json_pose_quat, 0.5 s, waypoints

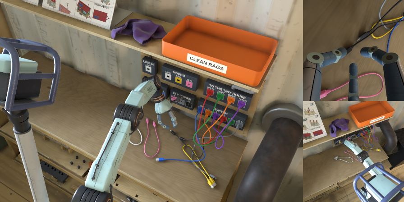R 626 14 61, -14 -58 -81, -97 -10 23, 32, tips 0 -24 147, 21 12 147, -21 12 147. Base. Camera -358 -457 1298, 61 37 -70, 52 -86 0
{"arm": {"position": [0.626, 0.014, 0.061], "rotation": [0.278, 0.729, -0.610, 0.139], "gripper": 0.032, "thumb": [0.000, -0.024, 0.147], "index": [0.021, 0.012, 0.147], "middle": [-0.021, 0.012, 0.147]}, "base": [0.000, 0.000, 0.000]}

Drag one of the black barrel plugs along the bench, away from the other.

{"arm": {"position": [0.622, -0.007, 0.020], "rotation": [0.278, 0.728, -0.611, 0.139]}}
